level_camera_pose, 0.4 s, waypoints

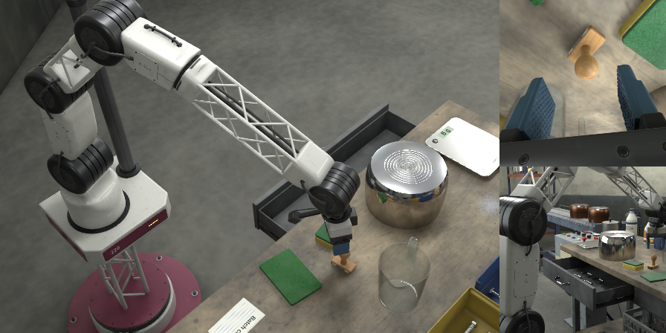R 129 1229 934, 7 100 1, -14 0 99, 62. Camera 2256, -5 72 70, 100 7 0
R532807484507600501486500599062

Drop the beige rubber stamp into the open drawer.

R537821485507600501486500599062
